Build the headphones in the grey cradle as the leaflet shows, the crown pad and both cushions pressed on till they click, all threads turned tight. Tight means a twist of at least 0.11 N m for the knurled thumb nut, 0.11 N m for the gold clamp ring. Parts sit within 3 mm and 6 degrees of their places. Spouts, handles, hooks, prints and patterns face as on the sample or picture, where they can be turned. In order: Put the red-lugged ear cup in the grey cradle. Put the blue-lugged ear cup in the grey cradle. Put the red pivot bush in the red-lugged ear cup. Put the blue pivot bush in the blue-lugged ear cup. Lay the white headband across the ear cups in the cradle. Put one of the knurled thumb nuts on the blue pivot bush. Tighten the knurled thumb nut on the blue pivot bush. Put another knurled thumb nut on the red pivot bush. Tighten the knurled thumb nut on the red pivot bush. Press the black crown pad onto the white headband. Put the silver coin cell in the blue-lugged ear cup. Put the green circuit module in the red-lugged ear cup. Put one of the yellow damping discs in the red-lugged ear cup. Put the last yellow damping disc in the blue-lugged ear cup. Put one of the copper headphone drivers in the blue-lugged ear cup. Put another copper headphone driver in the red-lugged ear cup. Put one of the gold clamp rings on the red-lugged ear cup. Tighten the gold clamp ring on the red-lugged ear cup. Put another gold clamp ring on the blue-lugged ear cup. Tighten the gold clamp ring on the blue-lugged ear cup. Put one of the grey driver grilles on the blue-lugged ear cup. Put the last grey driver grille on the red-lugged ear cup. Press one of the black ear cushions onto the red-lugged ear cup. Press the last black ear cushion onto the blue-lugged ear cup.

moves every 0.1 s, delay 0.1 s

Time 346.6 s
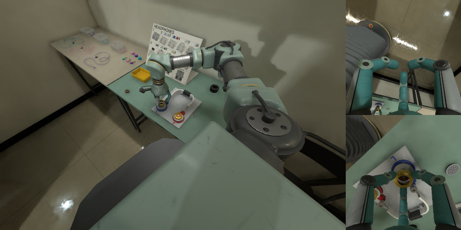C555 R482633363500600499524501597037t500474646i524514646m478513646e552562360 L382597225500600500404500472022t500519633i517490632m483491633e375553157 E459555

R500505499
R500506499
R501507499
hold
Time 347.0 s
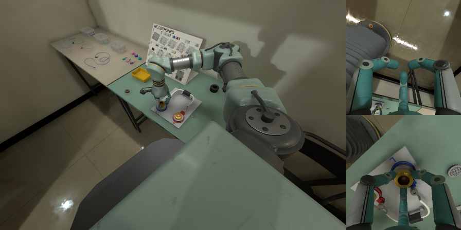C555 R482635363499600499523501597037t500474646i524514646m478513646e552563360 L382597225500600500404500472022t500519633i517490632m483491633e375553157 E459555

hold
R501500500i485492494m513492495
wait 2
R501500499500509500500t500512495i485492493m514492494
R501500499500520500500
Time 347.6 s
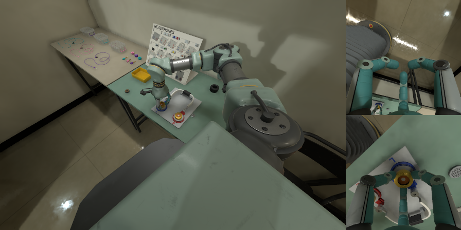C555 R482636364499600499524501597037t500474646i524514646m478513646e552564360 L382597226500600500404500472022t500519633i517490632m483491633e375553157 E459555

R501499499500535500500
R500499499500546500500
R500499500500558499500
R500499499500565499500
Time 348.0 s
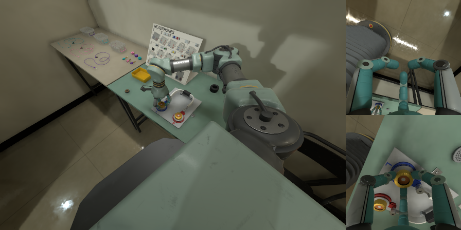C555 R482636363499600500560501580037t500474646i524514646m478513646e552566360 L382597226500600500404500472022t500519633i517490632m483491633e375553157 E459555

R500499500500570500500
R501499500500571500500
R501499500500572500500
R501499500500572500500
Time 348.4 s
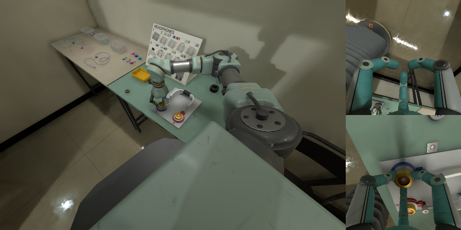C555 R482636363500600499599501511037t500474646i524514646m478513646e552570359 L382597226500600500404500472022t500519633i517490632m483491633e375553157 E459555

R501499499500572500500e498519495
R501499499500572499500
R501499500500572499500
R501499500500572499500
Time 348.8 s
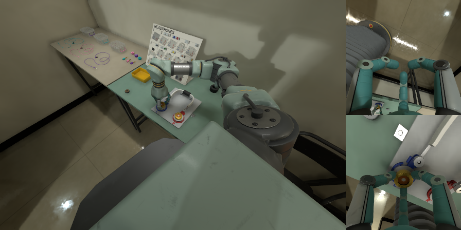C555 R482636363500600499574500433037t500474646i524514646m478513646e552576357 L382597226500600500404500472022t500519633i517490632m483491633e375553157 E459555

R501499500501572500500
R501499499500571500500
R501499499500571500500
R501499500500571500500e495521493
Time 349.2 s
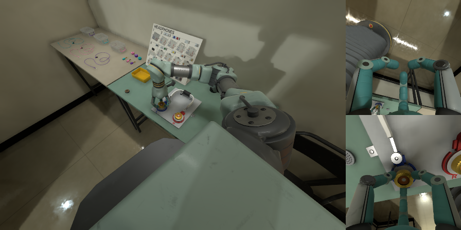C555 R482637364499600500500500400037t500474646i524514646m478513646e552582356 L382597225500600500404500472022t500519633i517490632m483491633e375553157 E459555

R501499500500571499500t500513495i485491493m515492493
R502499499500570499500e496514495
R502499499500569500500e498505498
R502499499500568500500e499500500
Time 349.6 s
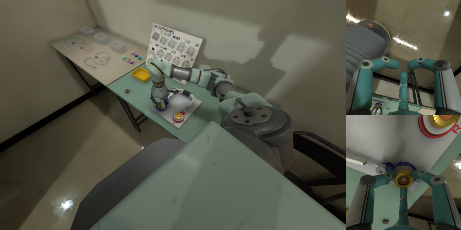C555 R482636364500600500426500433037t500474646i524514646m478514646e551588354 L382597225500600500404500472022t500519633i517490632m483491633e375553157 E459555

R502499499500568500500e499501500
R501499499500568500500e498504499
R501499499500553500500
R501499499500531500500
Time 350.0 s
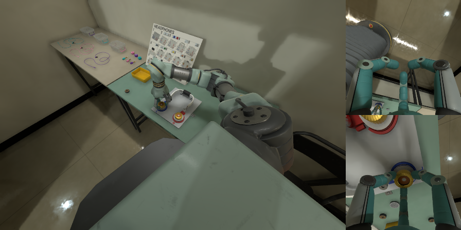C555 R482636364500600500400500506037t500474646i524514646m478514646e551588353 L382597225500600500404500472022t500519633i517490632m483491633e375553157 E459555

hold
hold
hold
R501498500500499500500t500511496i486492494m513491494
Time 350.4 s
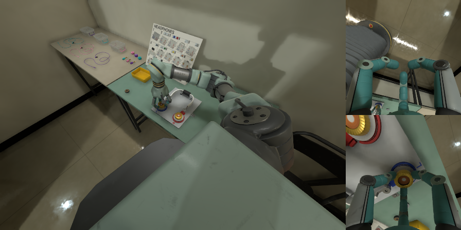C555 R482636363500600500403500523037t500474646i524514646m478514646e551589353 L382597225500600500404500472022t500519633i517490632m483491633e375553157 E459555

R501497500500497500500t500505498i493496498m506496498e500494502
R501492500500490500500t500499500i501500500m500501500e500486506
R501487500500481500500t500498500i501501500m499501500e502477509
R501487499500463500500t500497500i502501500m498502500e502472511
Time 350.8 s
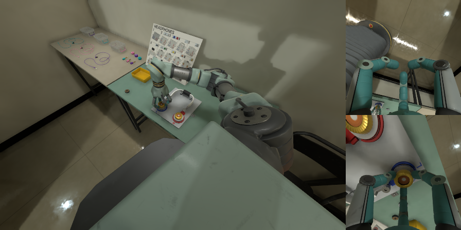C555 R482635364500600500401500517040t500473646i525515646m477514646e551588353 L382597226500600500404500472022t500519633i517490632m483491633e375553157 E459555

R501489499500446501500t500497500i503502500m497502500e502475509
R501494499500434501500t500496500i503501500m496502500e501479507
R501497499500430500500t500497500m496502500e500481506
R501498500500428500500t500497500m497501500
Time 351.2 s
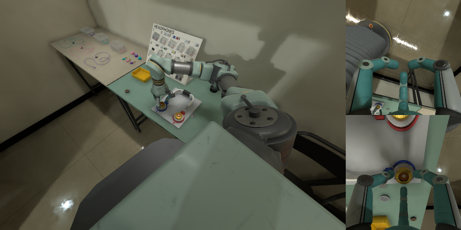C555 R482632364499600500410500457047t500469646i528516646m474516646e552579357 L382597226500600500404500472022t500519633i517490632m483491633e375553157 E459555

R500499500500428500500
R500499500500428500500
R501499499500428500500
R501498499500428500500
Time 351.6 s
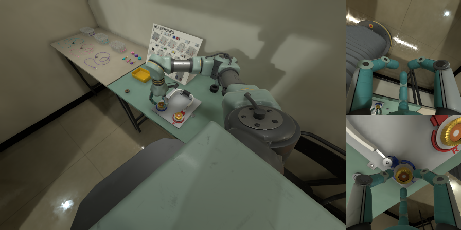C555 R482633364500600500472500404050t500467646i528516646m471517646e552573358 L382597226500600500404500472022t500519633i517490632m483491633e375553157 E459555

R501498499500428501500
R501498500500428501500
R501499500500428500500
R501499499500428500500
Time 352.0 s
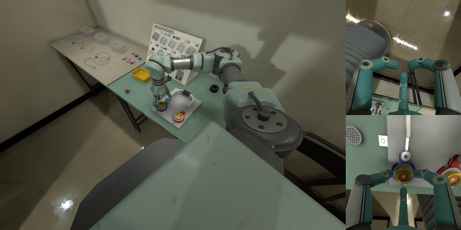C555 R482632363499600500554500416050t500467646i528516646m471517646e553568360 L382597226500600500404500472022t500519633i517490632m483491633e375553157 E459555

R501499499500428500500
R501499499500428500500
R501498500500428500500
R501499500500428501500
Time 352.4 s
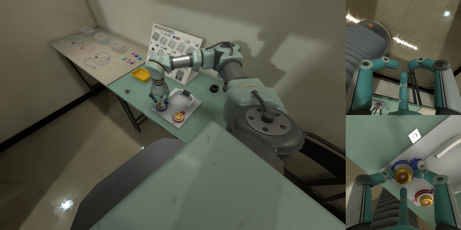C555 R482632363500600500599500484050t500467646i528516646m471517646e552563360 L382597225500600500404500472022t500519633i517490632m483491633e375553157 E459555

R501499500500428501500
R501499499500429500500
R501498499500428500500
R500498499500428500500
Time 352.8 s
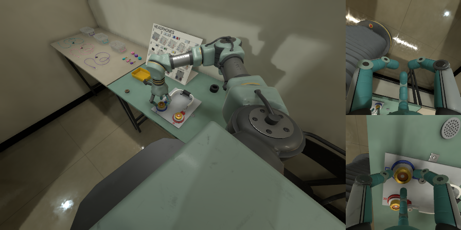C555 R482632363500600500577500563050t500467646i528516646m471517646e551559361 L382597225500600500404500472022t500519633i517490632m483491633e375553157 E459555

R501499500500428500500
R501499500500428500500
R501500500500428500500
R501502499500428500500
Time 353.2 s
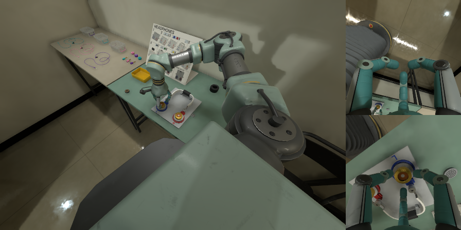C555 R482632363500600500504500600050t500467646i528516646m471517646e550554361 L382597225500600500404500472022t500519633i517490632m483491633e375553157 E459555

R501506499500430501500
R501509499500440500500
R501509500500453500500
R501506500500472500500
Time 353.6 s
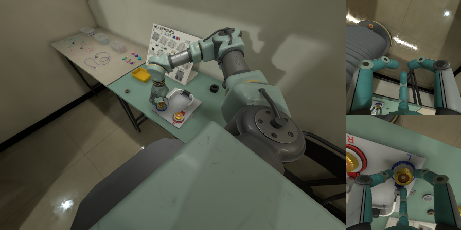C555 R482635363500600500433500574050t500467646i528516646m471517646e549552362 L382597225500600500404500472022t500519633i517490632m483491633e375553157 E459555

hold
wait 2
R501499499500500500500
Rt500503500i497499500m503498500
R500499499500502500500t500504500i497498500m504497500
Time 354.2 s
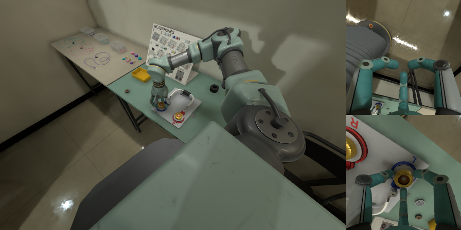C555 R482636363500600500421500561050t500467646i528516646m471517646e548552362 L382597225500600500404500472022t500519633i517490632m483491633e375553157 E459555

R500499499500505500500t500504500
R501499500500511500500t500504500i497498500m504498500
R501499500500519500500t500504500i497498500m504498500
R501499500500533500500t500504500m504498500
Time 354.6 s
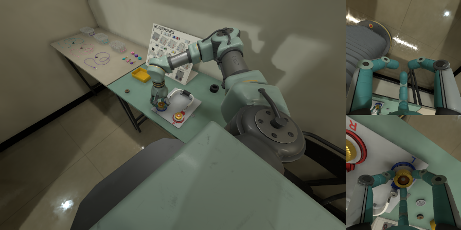C555 R482636363500600500424500565042t500471646i525515646m475514646e548552362 L382597225500600500404500472022t500519633i517490632m483491633e375553157 E459555

R501499499500547500500t500501500i499500500m501499500
R501499499500561500500t500504498i494498498m505496497
R501499499500569500500t500508497i490495496m510493495
R501499500500574500500t500510496i487493495m512492494
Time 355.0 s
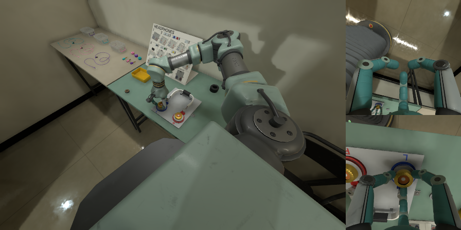C555 R482636363500600500462500593040t500472647i525514646m477514647e549554362 L382597225500600500404500472022t500519633i517490632m483491633e375553157 E459555

R501499500500575500500m511492495
R501499500500576500500
R501499500500576500500i489495496
R501499499500576500500
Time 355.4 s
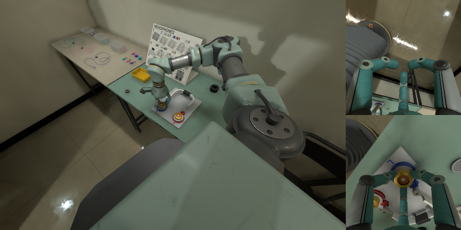C555 R482636363500600500546501589038t500473646i524513646m477513646e550559361 L382597225500600500404500472022t500519633i517490632m483491633e375553157 E459555

R501499499500576500500
R501498499500576500500
R501498500500576500500
R501498500500576499500
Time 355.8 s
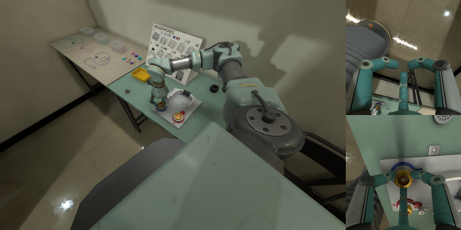C555 R482636363499600499598501519038t500473646i523513646m477513646e552563360 L382597225500600500404500472022t500519633i517490632m483491633e375553157 E459555

R501499500500576499500
R501499499500576500500
R501499499500576500500
R501499499500576500500
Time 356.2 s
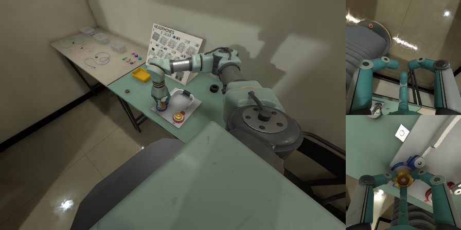C555 R482636364500600500577500436038t500473646i523513646m477513646e552568360 L382597225500600500404500472022t500519633i517490632m483491633e375553157 E459555

R501499499500576500500
R501499499500576500500
R501499499500576500500
R501499499499576500500
